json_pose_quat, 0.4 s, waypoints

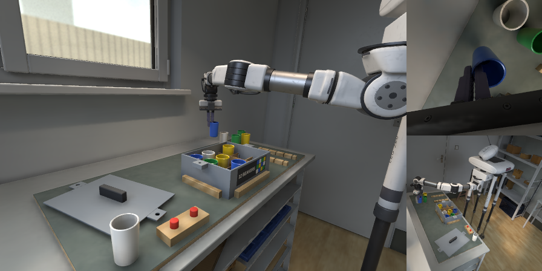R 813 -320 143, -3 -2 -100, -88 -48 4, 5. Base. Camera 423 621 315, 40 -89 -22, -91 -42 4
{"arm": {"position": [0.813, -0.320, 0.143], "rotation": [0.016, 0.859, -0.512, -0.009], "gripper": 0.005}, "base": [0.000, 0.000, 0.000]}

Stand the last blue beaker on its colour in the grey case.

{"arm": {"position": [0.730, -0.200, 0.184], "rotation": [0.017, 0.859, -0.512, -0.011], "gripper": 0.000}}
